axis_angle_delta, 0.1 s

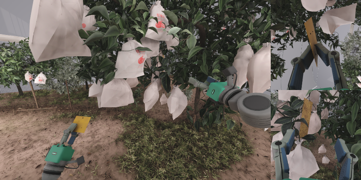R 600 -290 968, 97 18 18, 18 -98 0, 80. L 530 266 774, 81 -15 57, 57 -10 -82, 2. Base. Head 0 18. Camera 135 0 1071, 95 0 -31, 0 -100 0

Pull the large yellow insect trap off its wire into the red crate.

right position: 3.8 0.6 0.8; rotation: 0.27 -0.93 0.27 0.7
left position: 0.0 0.0 0.0; rotation: 0.86 0.11 -0.49 0.1; gripper: 0.0
base: 0.0 0.0 0.0
head: 0.1 0.1
